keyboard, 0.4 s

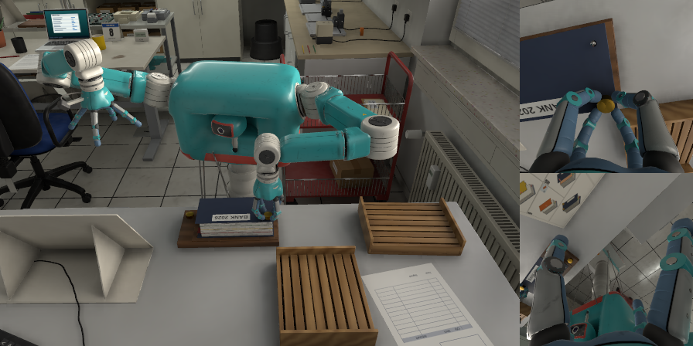R -451 520 976, 2 100 1, 0 -1 100, 126, tips 0 -72 124, 96 0 109, 0 72 124, -96 0 109. L 6 736 847, 0 100 0, 82 0 57, 25, tips 0 19 123, 19 0 123, 0 -19 123, -19 0 123. Base. Camera 1583, -1 57 82, 100 2 0

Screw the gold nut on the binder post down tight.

L> r2 q37 z13 thumb 0 4 0 index 6 0 1 middle 0 -6 0 ring -5 0 1
